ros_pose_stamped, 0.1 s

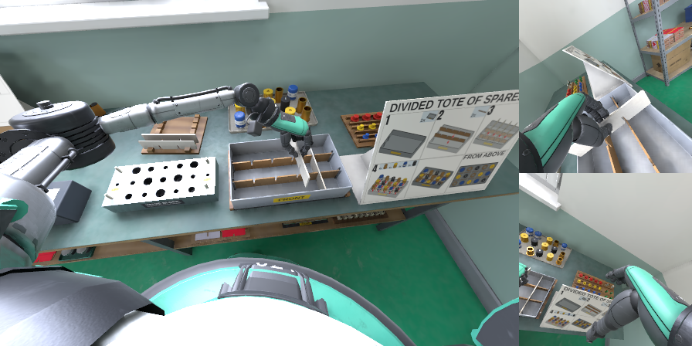R 418 -310 527, 0 0 -100, 100 0 0, 96, tips 15 -12 123, 21 106 124, 4 106 125, -13 107 122, -28 104 102. L 441 -50 111, -13 -23 -96, -17 96 -21, 0, tips 17 -44 122, 21 -58 124, 4 -57 124, -10 -40 66, -21 -39 60. Base. Head 8 53. Camera 109 10 520, 52 9 -85, 14 -99 -1
right_pose: {position: {x: 0.4178, y: -0.3105, z: 0.5266}, orientation: {x: 0.706, y: 0.708, z: 0.000, w: 0.003}}
right_gripper: {position: 0.0960}
right_thumb: {thumb_x: 0.0149, thumb_y: -0.0120, thumb_z: 0.1231}
right_index: {index_x: 0.0211, index_y: 0.1056, index_z: 0.1242}
right_middle: {middle_x: 0.0039, middle_y: 0.1063, middle_z: 0.1253}
right_ring: {ring_x: -0.0126, ring_y: 0.1067, ring_z: 0.1216}
right_little: {little_x: -0.0282, little_y: 0.1044, little_z: 0.1022}
left_pose: {position: {x: 0.4411, y: -0.0497, z: 0.1110}, orientation: {x: 0.080, y: -0.988, z: 0.112, w: 0.075}}
left_gripper: {position: 0.0000}
left_thumb: {thumb_x: 0.0166, thumb_y: -0.0438, thumb_z: 0.1218}
left_index: {index_x: 0.0214, index_y: -0.0580, index_z: 0.1244}
left_middle: {middle_x: 0.0042, middle_y: -0.0566, middle_z: 0.1236}
left_ring: {ring_x: -0.0099, ring_y: -0.0401, ring_z: 0.0663}
left_little: {little_x: -0.0213, little_y: -0.0388, little_z: 0.0597}
base: {forward: 0.0000, left: 0.0000, turn_left: 0.000}
head: {pan: 0.144, tilt: 0.930}

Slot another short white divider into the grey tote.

right_pose: {position: {x: 0.4176, y: -0.3103, z: 0.5267}, orientation: {x: 0.706, y: 0.708, z: 0.000, w: 0.003}}
left_pose: {position: {x: 0.4402, y: -0.0489, z: 0.0977}, orientation: {x: 0.081, y: -0.988, z: 0.112, w: 0.074}}
left_thumb: {thumb_x: 0.0186, thumb_y: -0.0589, thumb_z: 0.1146}
left_index: {index_x: 0.0210, index_y: -0.0500, index_z: 0.1215}
left_middle: {middle_x: 0.0045, middle_y: -0.0500, middle_z: 0.1204}
left_ring: {ring_x: -0.0098, ring_y: -0.0402, ring_z: 0.0668}
left_little: {little_x: -0.0206, little_y: -0.0389, little_z: 0.0598}
